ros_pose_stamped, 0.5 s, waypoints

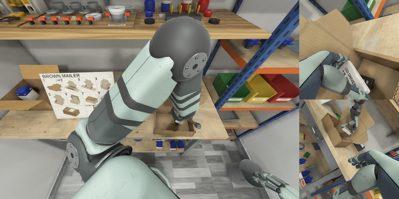R 357 -271 1059, 12 19 -97, 44 87 23, 81, tips 12 -9 104, 17 85 106, 3 88 105, -11 89 102. L 455 103 1013, 2 -7 -100, -97 -25 0, 81, tips 13 7 104, 18 -88 104, 3 -87 106, -11 -86 102. Base. Head 41 52. Camera 110 47 1550, 47 41 -78, 66 -75 0
right_pose: {position: {x: 0.3567, y: -0.2706, z: 1.0587}, orientation: {x: 0.231, y: 0.966, z: 0.108, w: 0.036}}
right_gripper: {position: 0.0806}
right_thumb: {thumb_x: 0.0122, thumb_y: -0.0092, thumb_z: 0.1037}
right_index: {index_x: 0.0173, index_y: 0.0848, index_z: 0.1056}
right_middle: {middle_x: 0.0032, middle_y: 0.0882, middle_z: 0.1053}
right_ring: {ring_x: -0.0106, ring_y: 0.0888, ring_z: 0.1024}
left_pose: {position: {x: 0.4554, y: 0.1029, z: 1.0129}, orientation: {x: 0.790, y: -0.612, z: 0.029, w: 0.024}}
left_gripper: {position: 0.0806}
left_thumb: {thumb_x: 0.0129, thumb_y: 0.0071, thumb_z: 0.1043}
left_index: {index_x: 0.0178, index_y: -0.0881, index_z: 0.1045}
left_middle: {middle_x: 0.0031, middle_y: -0.0869, middle_z: 0.1055}
left_ring: {ring_x: -0.0110, ring_y: -0.0862, ring_z: 0.1022}
base: {forward: 0.0000, left: 0.0000, turn_left: 0.000}
head: {pan: 0.719, tilt: 0.901}

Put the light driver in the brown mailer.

right_pose: {position: {x: 0.3572, y: -0.2709, z: 1.0583}, orientation: {x: 0.231, y: 0.966, z: 0.109, w: 0.035}}
right_gripper: {position: 0.0804}
right_thumb: {thumb_x: 0.0124, thumb_y: -0.0085, thumb_z: 0.1037}
right_index: {index_x: 0.0174, index_y: 0.0883, index_z: 0.1042}
right_ring: {ring_x: -0.0107, ring_y: 0.0891, ring_z: 0.1025}
left_pose: {position: {x: 0.4809, y: 0.0732, z: 1.0136}, orientation: {x: 0.881, y: -0.470, z: 0.040, w: 0.029}}
left_gripper: {position: 0.0674}
left_thumb: {thumb_x: 0.0122, thumb_y: -0.0146, thumb_z: 0.1073}
left_index: {index_x: 0.0169, index_y: -0.0745, index_z: 0.1077}
left_middle: {middle_x: 0.0032, middle_y: -0.0820, middle_z: 0.1061}
left_ring: {ring_x: -0.0106, ring_y: -0.0815, ring_z: 0.1031}
base: {forward: 0.0000, left: -0.0001, turn_left: 0.000}
